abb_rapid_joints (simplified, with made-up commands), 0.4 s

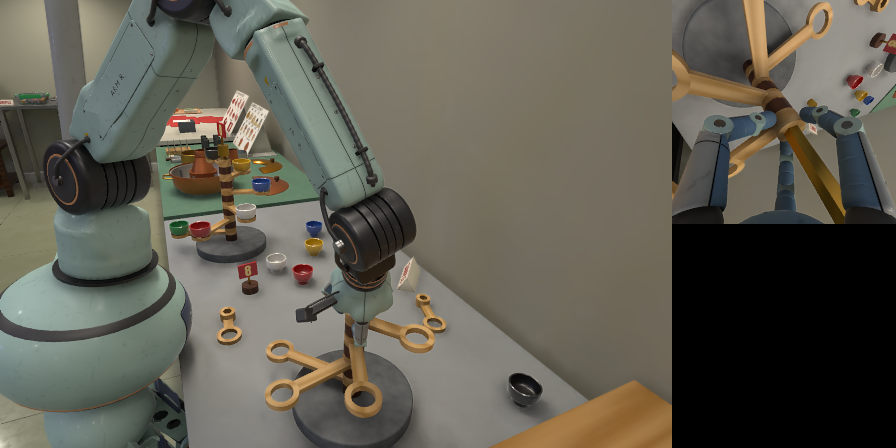R joints 54 34 106 37 59 -147, 329 -280 199, 21 47 -86, 34 79 52, 33, tips 0 -19 142, 23 16 148, -22 17 148. Torso joints 301. Base. Camera 67 -743 595, 39 83 -40, 91 -42 2
MoveAbsJ [54.0,34.2,106.0,37.1,59.5,-147.2], v10, fine, tool0;
g_MoveTo 33.4;
Set_thumb [0.0,-18.6,142.5];
Set_index [22.8,16.0,148.0];
Set_middle [-21.9,16.8,147.7];
Set_torso [300.6];
Set_base [0.0,0.0,0.0];

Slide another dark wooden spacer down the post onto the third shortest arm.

MoveAbsJ [57.4,33.1,101.8,34.1,65.3,-146.1], v150, fine, tool0;
g_MoveTo 53.2;
Set_thumb [0.0,-33.4,146.5];
Set_index [30.7,17.9,146.8];
Set_middle [-30.9,18.8,146.7];
